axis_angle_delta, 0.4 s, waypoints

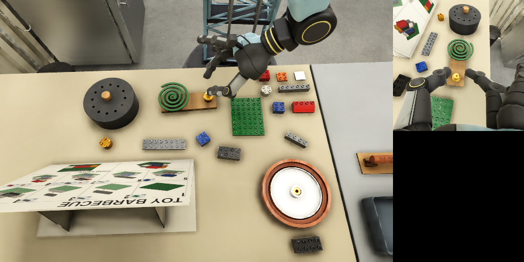R 484 -98 107, 14 -72 -68, -97 -23 4, 31, tips 0 -28 176, 30 124 157, 0 26 178, -30 125 157. Camera 871 -89 666, -38 -7 -92, -9 100 -4

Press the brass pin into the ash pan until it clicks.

position: 0.0 0.1 -0.3; rotation: -0.66 0.54 -0.52 0.5; gripper: 3.1; thumb: 0.0 0.0 0.0; index: 0.0 0.0 0.1; middle: 0.0 0.0 0.0; ring: 0.0 0.1 0.0
